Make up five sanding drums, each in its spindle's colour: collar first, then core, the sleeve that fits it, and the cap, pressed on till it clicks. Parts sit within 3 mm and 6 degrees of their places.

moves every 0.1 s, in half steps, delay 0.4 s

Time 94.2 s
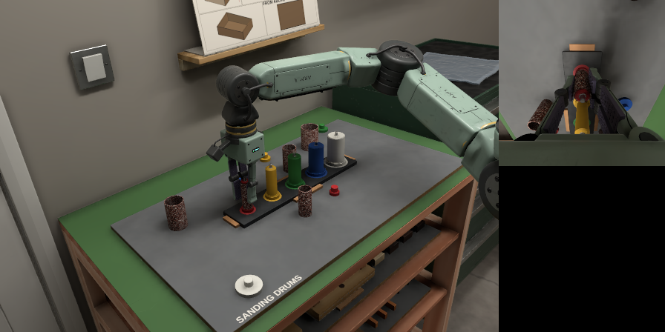C529 R489628451500600500435500576022e574573481

hold
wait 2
R500488500
R500470500
R500444500
R506424501500500500510
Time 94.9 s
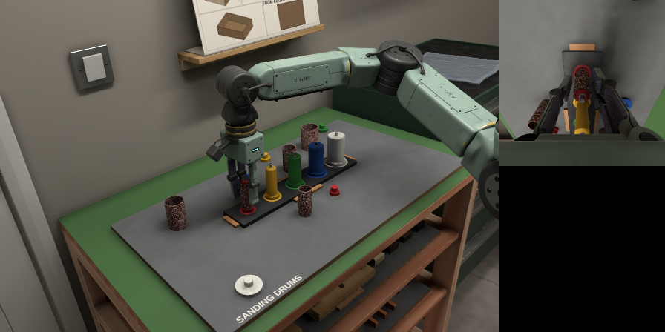C529 R489628451500600500435500576034e574573481

R529420497
R557434495
R584466492e563502526
R596498492e572524535
R596522492
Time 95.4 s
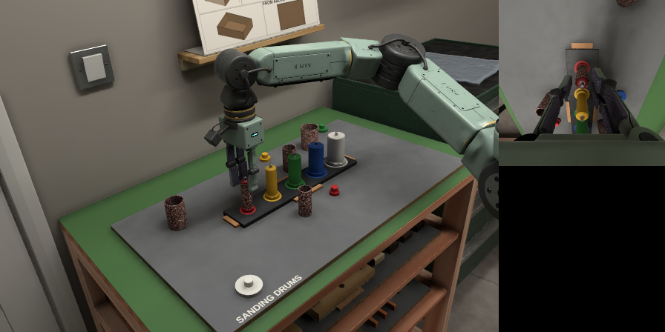C529 R489618451500600500435500576036e574568479

R590530491
R571534493
R549536496
R525532497
R510524499
